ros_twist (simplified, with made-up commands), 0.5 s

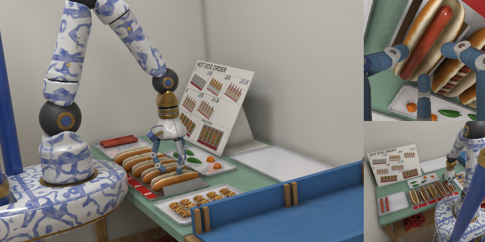R 355 -49 64, 0 -1 -100, -1 100 -1, 45, tips 0 -30 146, 28 15 147, -26 14 147. Base. Camera -301 -1544 609, 41 88 -24, 89 -44 -9

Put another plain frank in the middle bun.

twist: {linear: {x: -0.001, y: 0.155, z: 0.043}, angular: {x: 0.00, y: 0.00, z: -0.02}}
gripper: {position: 0.042}
thumb: {thumb_x: 0.000, thumb_y: 0.000, thumb_z: 0.000}
index: {index_x: -0.007, index_y: -0.002, index_z: -0.002}
middle: {middle_x: 0.003, middle_y: 0.000, middle_z: -0.002}
cmd_vel: {linear: {x: 0.000, y: 0.000}, angular: {z: 0.000}}
